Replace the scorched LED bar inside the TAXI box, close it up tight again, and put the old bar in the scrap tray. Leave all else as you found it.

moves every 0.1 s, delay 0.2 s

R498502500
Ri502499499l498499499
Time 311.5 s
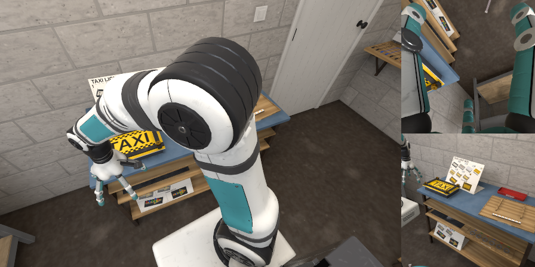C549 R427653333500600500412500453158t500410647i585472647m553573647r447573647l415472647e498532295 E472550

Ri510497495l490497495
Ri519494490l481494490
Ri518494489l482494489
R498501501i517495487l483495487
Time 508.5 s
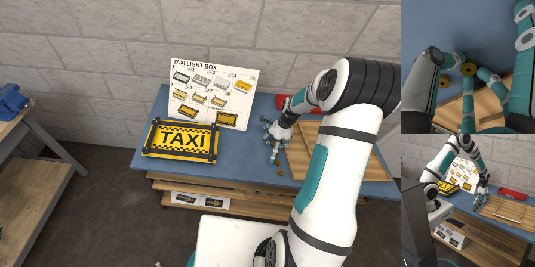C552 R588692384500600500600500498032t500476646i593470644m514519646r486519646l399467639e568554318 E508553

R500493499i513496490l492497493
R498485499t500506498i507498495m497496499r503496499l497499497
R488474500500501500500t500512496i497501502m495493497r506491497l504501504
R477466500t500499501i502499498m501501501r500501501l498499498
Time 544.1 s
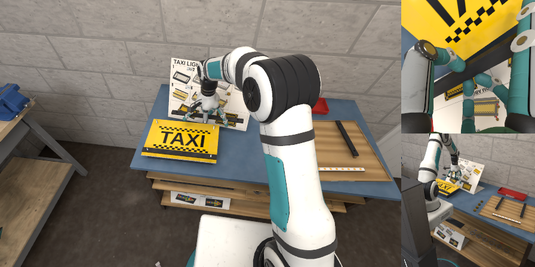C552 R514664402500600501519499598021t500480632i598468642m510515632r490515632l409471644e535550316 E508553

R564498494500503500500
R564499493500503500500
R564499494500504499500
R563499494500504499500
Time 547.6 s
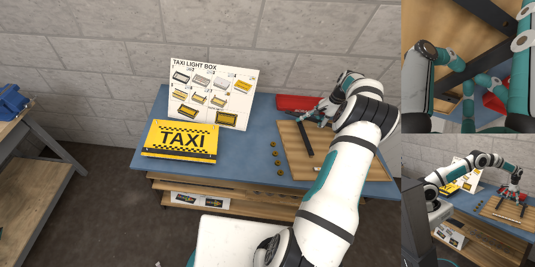C552 R646681407500600501544499590021t500480632i598468642m510515632r490515632l411471645e594583326 E508553

R499514499501499500500
R500513498501499500500
R500510498
R500506499
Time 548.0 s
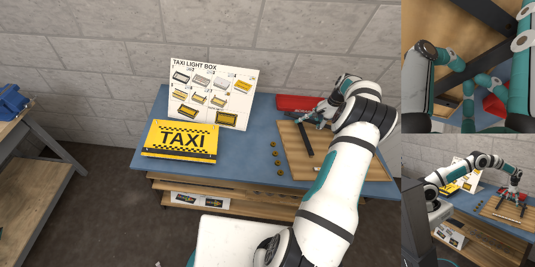C552 R646686407500600501543499590021t500480632i598468642m510515632r490515632l411471645e594585327 E508553

hold
R499500499
hold
hold
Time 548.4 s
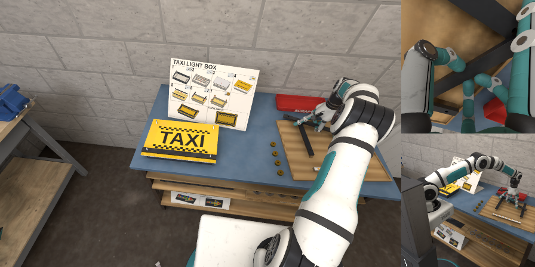C552 R646689407500600502543498590021t500480632i598468642m510515632r490515632l411471645e594586327 E508553

Rt500503498i501500499m499497498r502497498
Rt500501499i501500500m500499499r501499499
Rt500499500m500501500r499500500
Rr499501500
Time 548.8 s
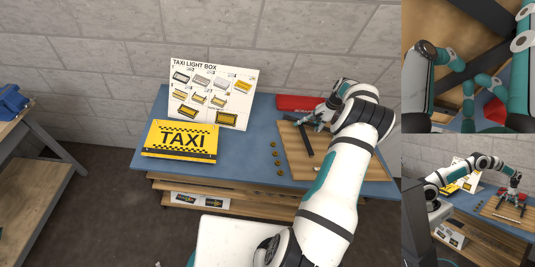C552 R646689407500600502543498590021t500480632i597469642m510515632r490515632l411471645e594586327 E508553

Rt500499500m501501500
Rt500499500i499500501m501501500r499501500
Rt500497500i500500501m502503500r498503500
Rt500495500i505498497m504505500r496505500l492498496
Rt500496500i507497495m504504500l487496492
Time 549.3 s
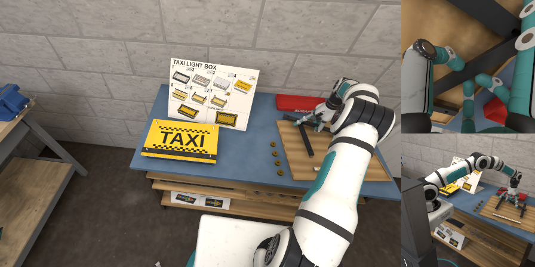C552 R646689407500600502543498590025t500478632i598468641m511517632r489516632l411471645e594586327 E508553

Rt500498500i511496491l484495489
R500498499i509497492l485495489
R499491499i507498494l489497492
R497483498i507498494r499500500l494498495
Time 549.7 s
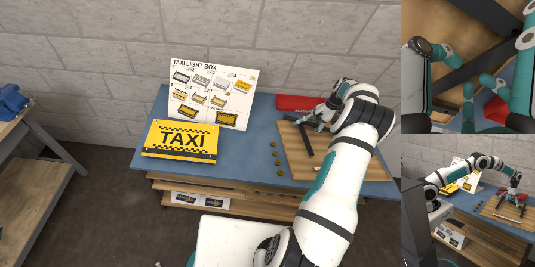C552 R646689407500600502543498590035t500474632i605466636m514521632r486521632l397466637e594586327 E508553

R487473496500499500500i507498494l498499498
R476467493500498500500i504499497l498499498
R465461491500497500500
R456462488499497501500
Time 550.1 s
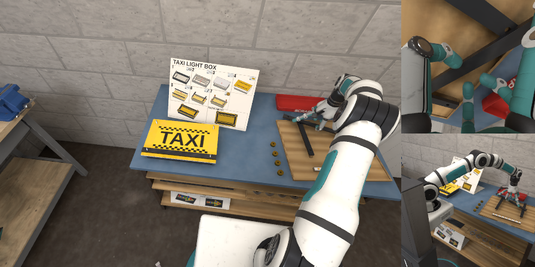C552 R642681406500600502542498591036t500474632i612464630m515521632r485521632l389464631e591576324 E508553

R449471486499497501500
R443482485499497500500
R440492484500497500500
R440497484500497501500
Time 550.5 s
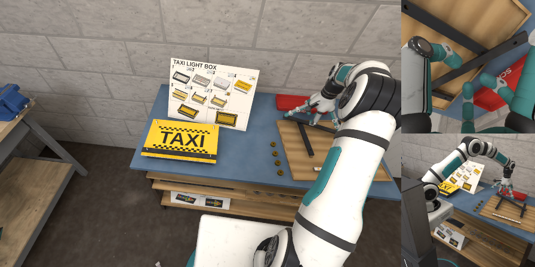C552 R623667401500600502538498592036t500474632i612464629m515521632r485521632l387463629e579558318 E508553

R440499483499497501500
R440499483499497501500
R440499484499497501500
R440499484500497501500
